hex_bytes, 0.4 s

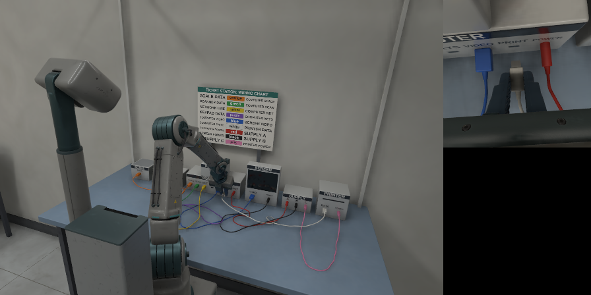R 32 648 1173, 17 87 46, 94 -1 -33, 16. Base. Camera 701, 1 33 94, 100 -3 0

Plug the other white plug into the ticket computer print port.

91A7EB8AA7F98177FDFFF800800800
